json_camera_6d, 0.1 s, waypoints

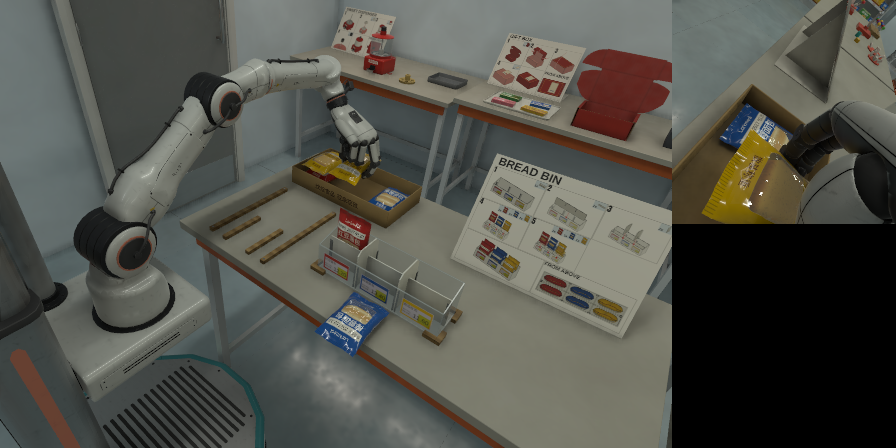R 64 -179 1313, -9 80 60, 79 42 -45, 57, tips 21 25 177, 34 103 178, 9 104 179, -14 58 92, -30 56 83. Base. Camera 723, 7 -81 -59
{"arm": {"position": [0.064, -0.179, 1.313], "rotation": [0.609, -0.432, 0.665, 0.788, 0.423, -0.447], "gripper": 0.057, "thumb": [0.021, 0.025, 0.177], "index": [0.034, 0.103, 0.178], "middle": [0.009, 0.104, 0.179], "ring": [-0.014, 0.058, 0.092], "little": [-0.030, 0.056, 0.083]}, "base": [0.000, 0.000, 0.000]}

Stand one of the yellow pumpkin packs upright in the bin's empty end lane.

{"arm": {"position": [0.044, -0.193, 1.304], "rotation": [0.671, -0.403, 0.623, 0.736, 0.468, -0.490], "gripper": 0.042, "thumb": [0.021, 0.032, 0.177], "index": [0.034, 0.100, 0.178], "middle": [0.009, 0.101, 0.178], "ring": [-0.014, 0.058, 0.091], "little": [-0.030, 0.056, 0.084]}, "base": [0.000, 0.000, 0.000]}
